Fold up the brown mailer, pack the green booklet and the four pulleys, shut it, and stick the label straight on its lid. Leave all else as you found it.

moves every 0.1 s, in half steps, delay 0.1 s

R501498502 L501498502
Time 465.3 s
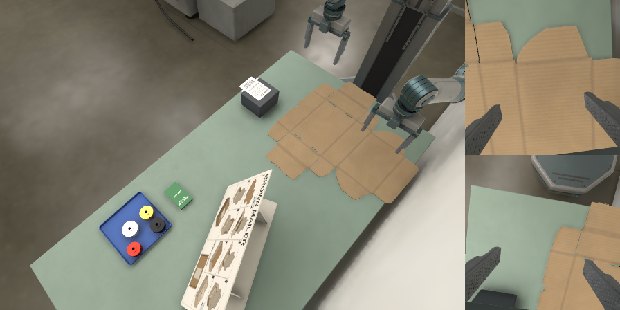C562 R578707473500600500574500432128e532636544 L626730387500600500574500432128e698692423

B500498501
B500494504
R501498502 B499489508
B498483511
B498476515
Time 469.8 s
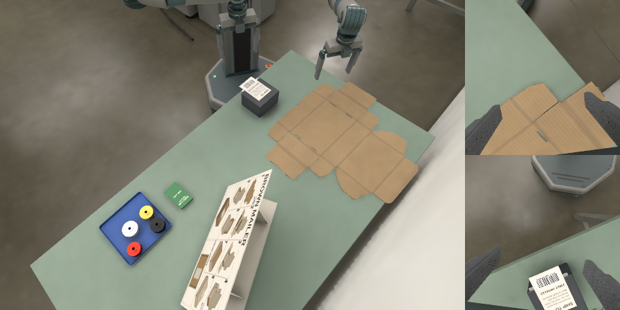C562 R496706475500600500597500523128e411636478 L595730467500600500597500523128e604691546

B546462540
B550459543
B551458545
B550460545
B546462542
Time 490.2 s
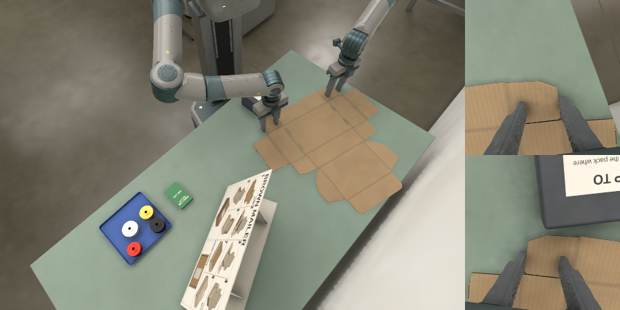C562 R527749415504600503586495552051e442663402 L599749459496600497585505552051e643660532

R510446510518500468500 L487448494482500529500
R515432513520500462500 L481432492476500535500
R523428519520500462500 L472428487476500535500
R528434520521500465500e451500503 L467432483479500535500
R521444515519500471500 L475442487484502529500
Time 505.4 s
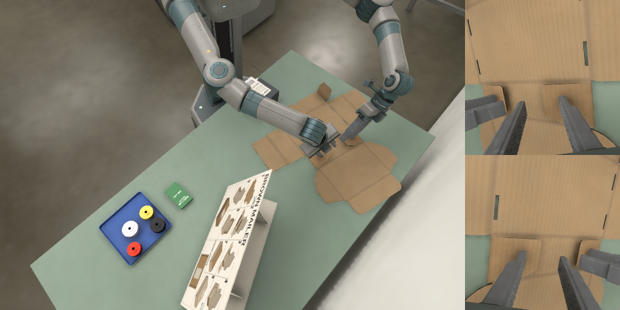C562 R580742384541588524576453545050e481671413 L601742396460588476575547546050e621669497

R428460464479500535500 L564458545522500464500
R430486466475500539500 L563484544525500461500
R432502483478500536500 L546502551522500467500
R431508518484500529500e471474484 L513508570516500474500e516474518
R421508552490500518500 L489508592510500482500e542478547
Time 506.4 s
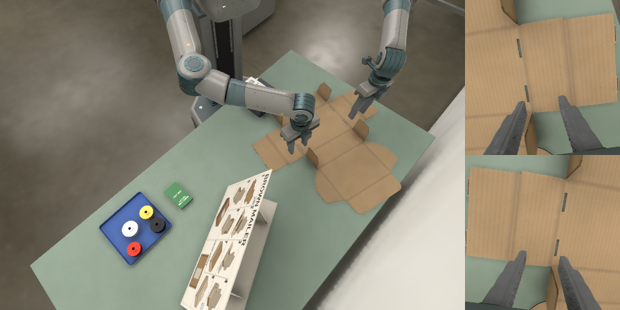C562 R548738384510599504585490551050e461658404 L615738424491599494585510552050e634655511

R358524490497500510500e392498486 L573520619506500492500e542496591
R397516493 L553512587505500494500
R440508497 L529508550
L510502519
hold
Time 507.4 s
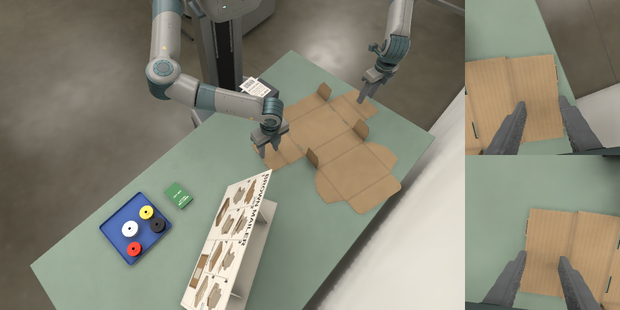C562 R524744382504600502586496551069e441659401 L628744445497600498585504552065e642656528

R500534503 L496532499
R500518503 L496518499
R500506503 L494508501
R505504507 L490504497
R511504509 L485504496
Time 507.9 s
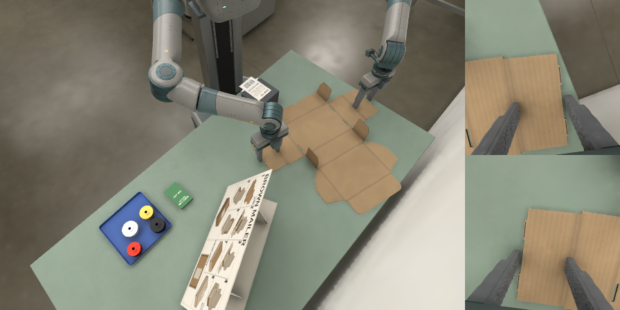C562 R524749382503600502586496551070e442661402 L628749444497600498585503552070e641658527

L484504494
R509502508500500500500 L488502495501500498500
R506498505495500506500 L491500498505502491500
R505492507493500512500 L493494499509502486500
R506482508499500502500 L491482498501502498500
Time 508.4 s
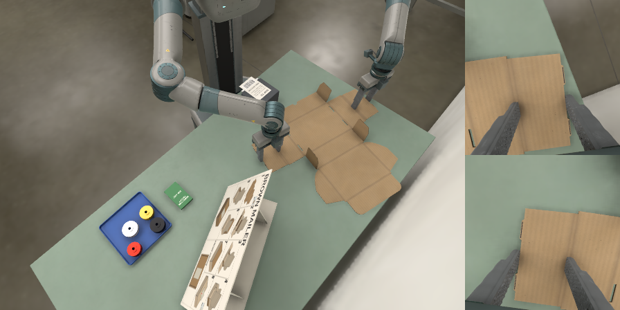C562 R525749382502600501586498551070e443661402 L626749444498600499585502552070e641658526

R506472508511500483500 L491472498490502518500
R509462508521500465500e440506497 L490462497479500535500
R508456509526500456500 L487456497474500541500
R508458509525500453500 L487458497472500544500
R509462508525500453500 L488462495473500545500
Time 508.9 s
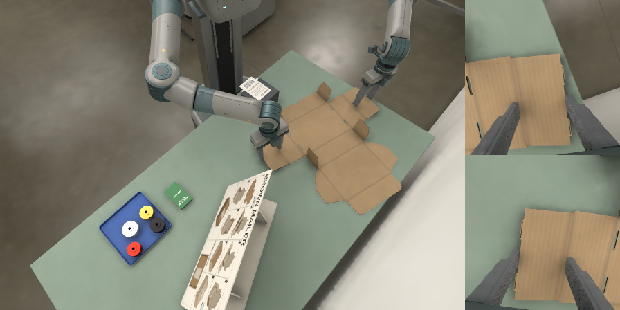C562 R525743383514599508585484550071e434661402 L626743444486599492584516551071e643658534

R509468508528500453500 L489466494472500547500e512526554
R509468508528500453500 L488468493472500547500e509528546
R511470509528500453500 L486468491470500546500
R512468510525500453500 L485468490472500544500
R517468511523500459500 L480466489474500538500
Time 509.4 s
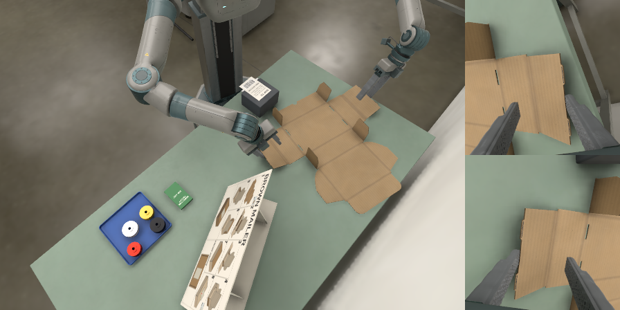C562 R526737383541588525575452545071e421668404 L626737444459588476575548546071e646663545

R520468514518500468500 L477466487480500530500
R520476514512500479500 L477474487
hold
hold
hold
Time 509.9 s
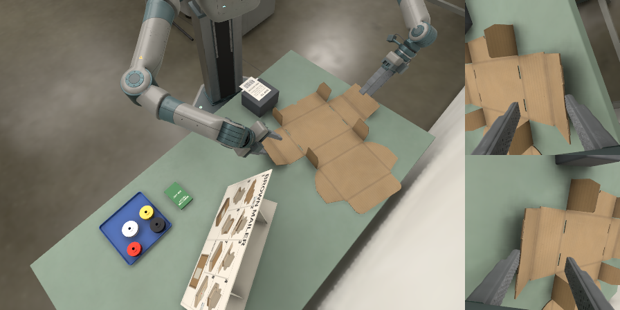C562 R527732384554578531567438540071e418671405 L625732443447579468567562541071e646665547

hold
R497526500496500507500 L500526500504502493500
R485546493488500521500e524490493 L512546507511502480500
R475554487482498532500e532474490 L521554515517502470500
R473548486478498536500e535468490 L524546515521500465500
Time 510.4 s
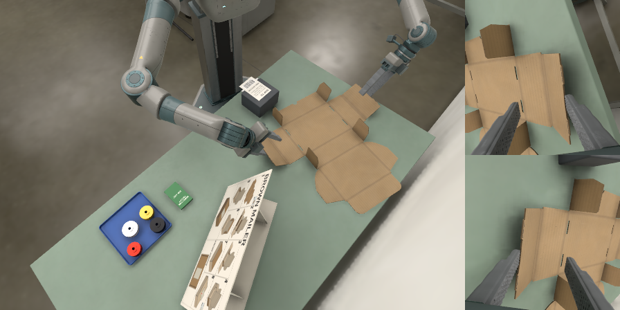C562 R526734383550581530570442541070e418670405 L626734443450582470570558543070e646665546

R473532486477500538500 L524532518522500461500
R472520487475500539500 L524520518523500459500
R476512491475500539500 L517512514523500459500
R485508493475500539500 L511508509524500458500e489464441
R491506495474500541500 L506504505524500458500
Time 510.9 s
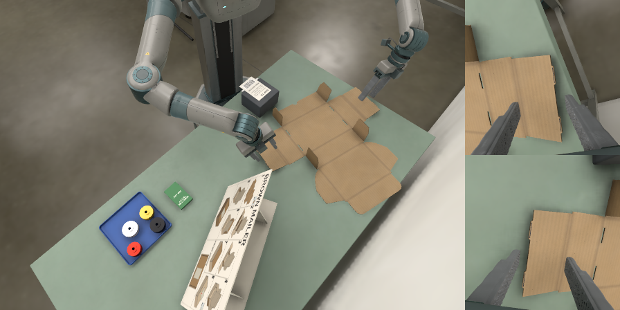C562 R521742380524596515582471549070e428662402 L631742446476596486582528550070e645659539

R493504496475500539500 L505502504523500459500
R494500498482500529500 L505498504517500470500
hold
hold
hold
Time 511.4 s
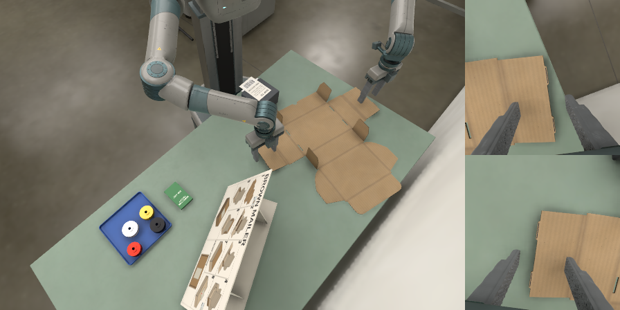C562 R520743379504600502586495551070e437658401 L632743447497600498586504552070e643655531

hold
R514516511 L482518493
R527534517 L469534485
R528540520e539522503 L466540485
R518534512 L479532491
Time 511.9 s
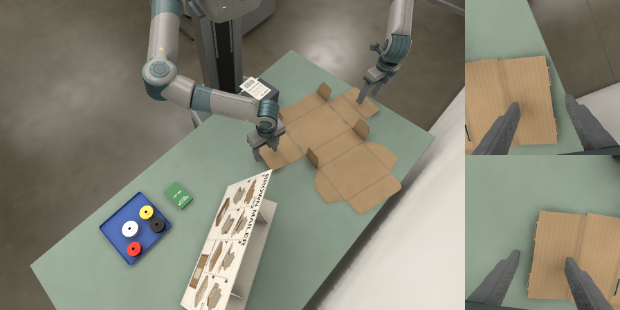C562 R522746381504600502586496551070e440661401 L629746446497600498586504552070e642657528

R508518506 L488518495
hold
R505504507 L488504498
R510504510 L487504494
R512504510 L487504494
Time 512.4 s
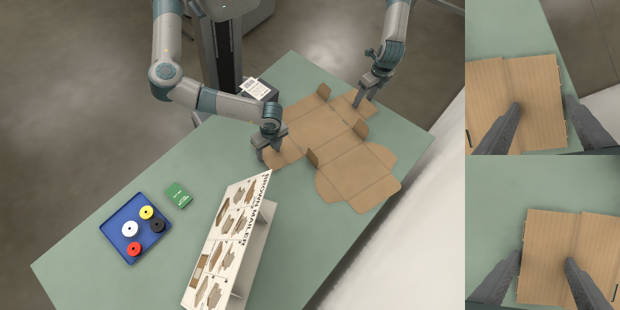C562 R524749382504600502586496552070e442661402 L627749444497600498585504552070e641658527

R509502508500500500500 L490504497501500498500
R505498507496500507500 L493500499506500492500
R505492507493500512500 L493494499509500486500
R506482508499500502500 L493482499501500498500
R508472509511500483500 L491472498489500517500
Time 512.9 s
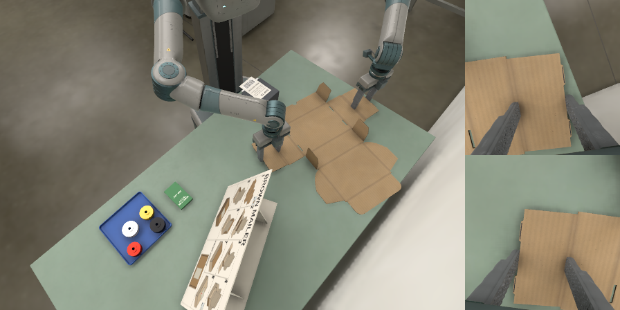C562 R525748382500600500586500551070e445660402 L626748444500600500586500552070e640657524

R508462509521500465500 L491462498481500533500
R506458508524500458500 L488456498474500541500
R506458508527500455500 L490460497473500545500
R506464505527500455500e428526506 L490464497473500545500
R506468505528500453500 L491466495473500545500
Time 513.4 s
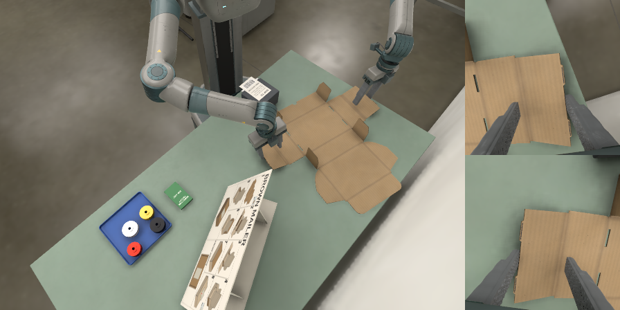C562 R526742383520597512584477550071e431663402 L625742444480597488583523551071e644659536

R506470505527500455500 L491468495472500544500
R506470505527500455500 L491468495472500544500e506534546
R505468504526500456500 L493468496472500544500e504532539
R506464505520500462500 L491466495476500535500
R508464506516500471500 L489464494483500527500
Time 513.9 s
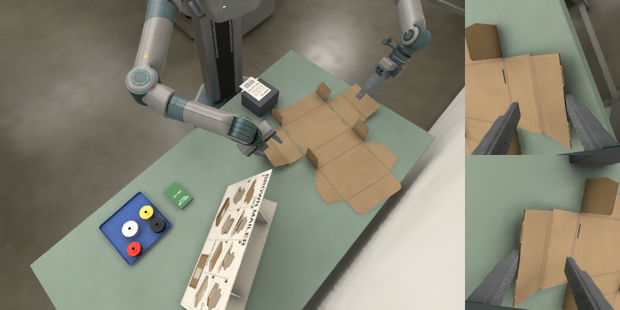C562 R527737384544585527573448544070e421669404 L624737443455585474573552544070e646664545

R508472506510500482500 L489470494
R505482504 L491482498495500509500
L496492499
hold
hold
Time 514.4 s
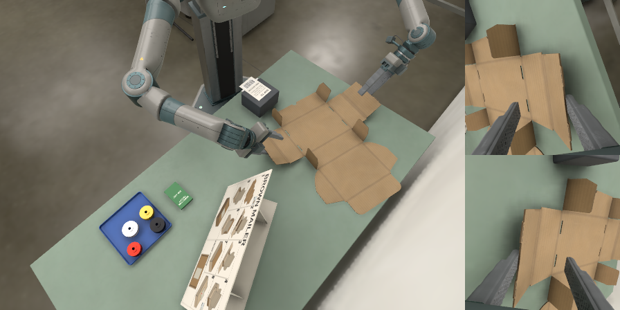C562 R528732384555577533566436540070e418672405 L623732442445577467566564540070e646666547

hold
R499498502500500500460 L499498502498500499460
R499498502500500500460 L499498502498500499460
R499498502500500500460 L497498503500500500460
R500498503500500500466 L496498502500500500469
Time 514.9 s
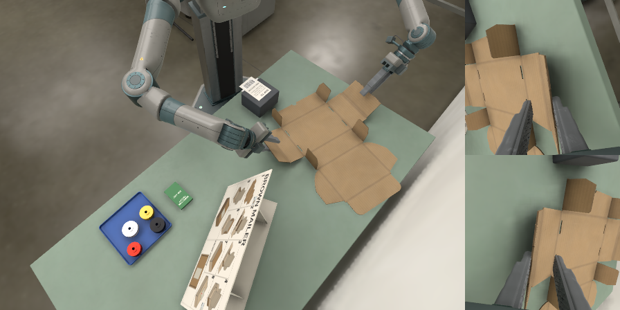C562 R528732384555577533566436540028e418672405 L623732442445577467566564540030e646666548

hold
hold
hold
hold
R510492510496500505500 L487488494502500494500
R526476519489500517500 L470472483510500482500
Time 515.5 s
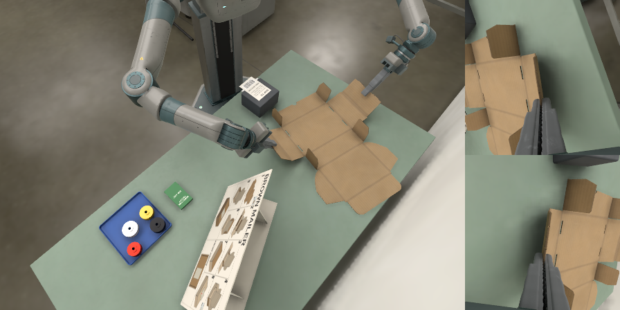C562 R528732384554577533566436540002e418671405 L623732442446577467566563540002e646666548

R543462530482500529500 L452458473517500470500
R556456539478500536500 L438454465521500465500
R565462543478500536500 L429458460522500464500
R568472546478500536500e618430488 L425468456522500464500
R571484546478500536500 L422478454522502464500
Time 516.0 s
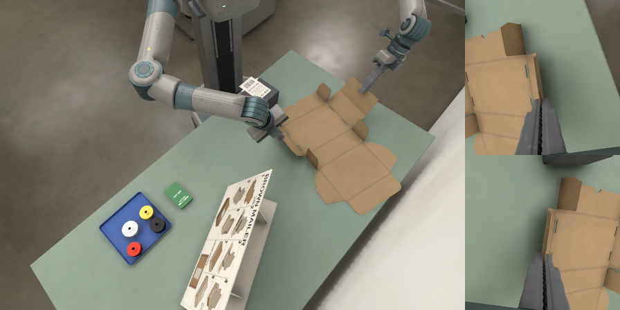C562 R537722389534592520579461547002e433657401 L615722437468593480579538549002e644653535

R571494546477500538500 L420492455522502464500
R570504544475500539500 L420504455523502462500e444454376
R568514546476500542500 L425516456525500461500
R555520537478500536500 L438522465521500465500
R535522524 L462526480
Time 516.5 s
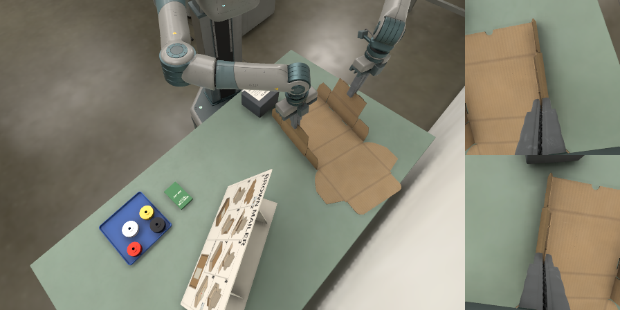C562 R549718397511599506585488551002e455647402 L602717429490599494585512552002e636644516

R503522505496500507500 L494526501504500495500
R472520487506500489500 L526524519494500511500
R452520473515500476500 L547524531487500523500
R441524467518502471500 L556528539484500529500
R441530467521502468500e381554485 L556534539482500532500
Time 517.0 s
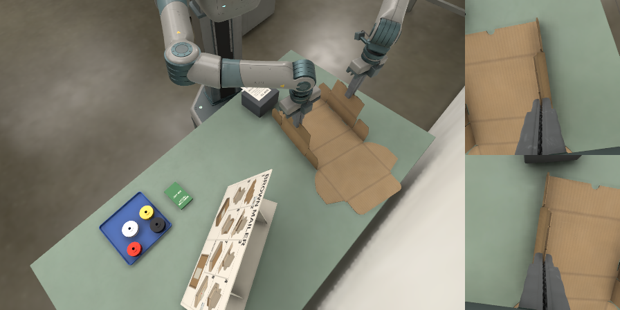C562 R548718396513599507584485551002e458646403 L602717429487599492585515551002e635643513

R443536469521500468500e385558491 L555538537482500532500
R446540471522500467500e394560496 L553542536481500533500
R448542472522500467500 L552546535480500533500
R457540477519500471500 L540542527483500530500
L523534516
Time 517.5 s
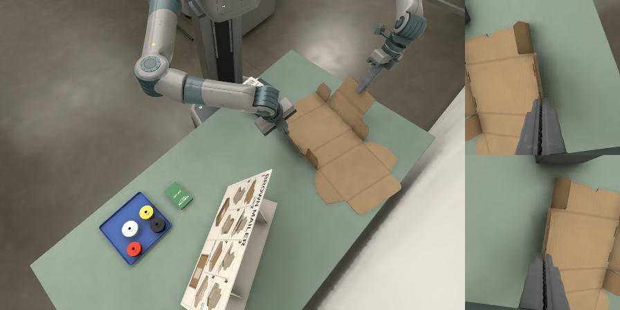C562 R536722389537590521577457547002e431658401 L615721437464591478578542547002e645655536

hold
hold
hold
hold
R502508504502500501534 L493508499500500500534
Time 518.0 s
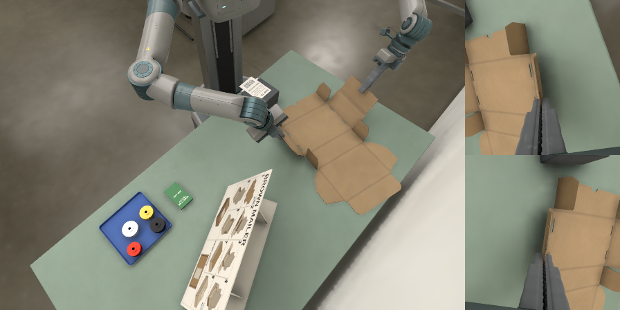C562 R535723388540588523576453546002e428660402 L617723438461589476576546546002e645656539

R496500502 L496500502e500494497
R484468494 L512466510e503478505
R469424487 L526422519
R465390486 L526392522
R470378489e484444500 L520382517
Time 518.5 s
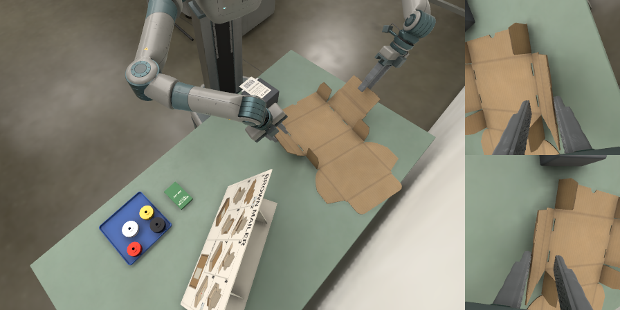C562 R532716387540588524576453545036e425656402 L619715439461589475576546546036e646652542

R482408493e498454499 L511412509
L505450504
hold
hold
hold
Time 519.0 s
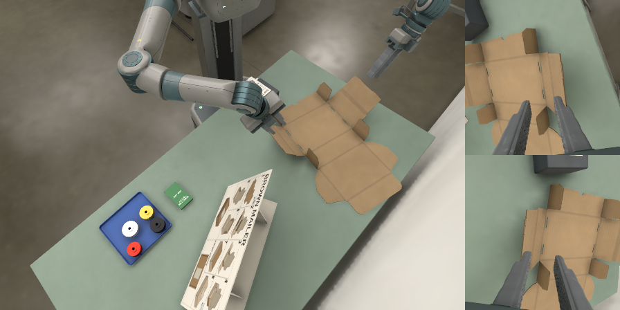C562 R530704385540588524576453545036e424650402 L621704440461589476576546546036e646647542

hold
R537498525502500494464 L463514526500500500464
R576500547505500491500 L431532549
R610502567507500488500e571518496 L403546568503500497500
R621502573507500485500e581520496 L393548573505500494500
